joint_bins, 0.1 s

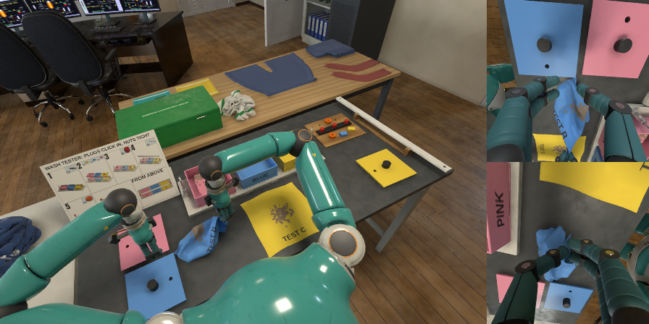R joints 132 47 -69 112 110 -96 -103, 395 -7 124, -1 1 -100, -95 -32 0, 0, tips 0 -7 143, 12 7 145, -12 7 145. L joints 141 92 -83 129 -61 94 69, 378 230 141, 0 0 -100, 100 1 0, 25, tips 0 22 145, 12 -20 146, -12 -20 146. Torso joints 336. Base. Camera -85 67 850, 66 -24 -71, -42 -90 -9

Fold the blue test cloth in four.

135 125 128 121 134 126 127 0 128 128 128 128 128 128 128 128 128 128 128 128 128 128 128 128 53 128 128 128 128 128 128 128 128 128 128 128 128 128
